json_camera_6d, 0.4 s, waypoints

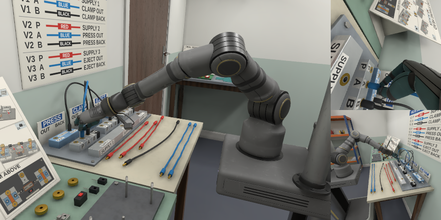R -280 62 808, -55 50 67, -76 2 -65, 0, tips 12 29 105, 14 44 106, 5 37 57. Base. Camera 402, 7 -95 -31
{"arm": {"position": [-0.280, 0.062, 0.808], "rotation": [0.340, 0.865, -0.368, -0.761, 0.023, -0.649], "gripper": 0.000, "thumb": [0.012, 0.029, 0.105], "index": [0.014, 0.044, 0.106], "middle": [0.005, 0.037, 0.057]}, "base": [0.000, 0.000, 0.000]}

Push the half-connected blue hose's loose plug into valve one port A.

{"arm": {"position": [-0.279, 0.075, 0.813], "rotation": [0.342, 0.863, -0.373, -0.764, 0.024, -0.645], "gripper": 0.000, "thumb": [0.013, 0.040, 0.101], "index": [0.016, 0.033, 0.102], "middle": [0.005, 0.037, 0.057]}, "base": [0.000, 0.000, 0.000]}
